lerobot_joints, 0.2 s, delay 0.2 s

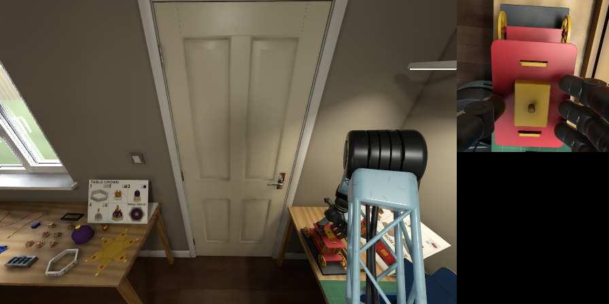R joints 0 37 -20 106 19 39 43, 682 -173 171, 1 -1 -100, 28 -96 1, 58, tips 0 -42 176, 30 36 178, 0 39 178, -30 37 177. Torso joints 542. Base. Camera 29 226 940, 85 23 -47, 25 -97 0
{"j1.pos": -0.1, "j2.pos": 36.9, "j3.pos": -20.2, "j4.pos": 106.5, "j5.pos": 18.6, "j6.pos": 39.3, "j7.pos": 42.6, "grip.pos": 38, "thumb_x.pos": 0.0, "thumb_y.pos": -42.5, "thumb_z.pos": 175.8, "index_x.pos": 30.3, "index_y.pos": 35.8, "index_z.pos": 177.6, "middle_x.pos": 0.0, "middle_y.pos": 38.5, "middle_z.pos": 177.5, "ring_x.pos": -30.3, "ring_y.pos": 37.3, "ring_z.pos": 177.4, "t1.pos": 542.5, "forward.pos": 0.0, "left.pos": 0.0, "turn_left.pos": 0.0}

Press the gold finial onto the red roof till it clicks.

{"j1.pos": -0.7, "j2.pos": 35.1, "j3.pos": -21.0, "j4.pos": 106.1, "j5.pos": 17.7, "j6.pos": 41.5, "j7.pos": 43.4, "grip.pos": 36, "thumb_x.pos": 0.0, "thumb_y.pos": -40.3, "thumb_z.pos": 176.0, "index_x.pos": 30.3, "index_y.pos": 36.8, "index_z.pos": 178.6, "middle_x.pos": 0.0, "middle_y.pos": 37.5, "middle_z.pos": 177.5, "ring_x.pos": -30.3, "ring_y.pos": 37.1, "ring_z.pos": 178.6, "t1.pos": 542.5, "forward.pos": 0.1, "left.pos": 0.0, "turn_left.pos": 0.0}
